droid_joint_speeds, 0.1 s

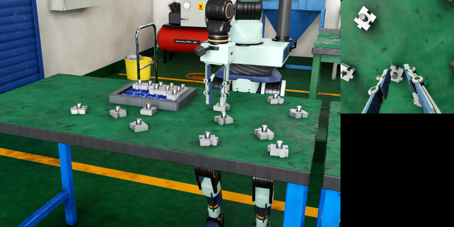R joints -19 38 -22 102 19 43 -3, 526 16 89, 0 0 -100, -17 -98 0, 37. Torso joints 403. Base. Camera 1749 359 480, -87 -36 -33, -38 92 0

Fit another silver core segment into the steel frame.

[-0.26, 0.36, 0.04, -0.74, -0.02, 0.37, 0.49, 0.73, 0.000, 0.000, 0.000, 0.00]
